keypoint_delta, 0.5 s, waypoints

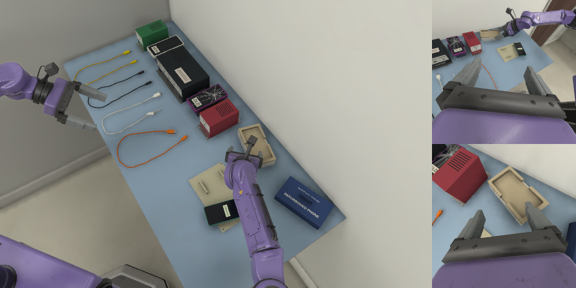R 102 942 541, 15 66 73, 98 0 -20, 88. L -329 703 536, 86 50 -8, -8 -1 -100, 94. Base. Camera 1023, 0 85 52, 100 0 0

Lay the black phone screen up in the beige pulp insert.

R407501421624500504562500392 L500500500 B500500500
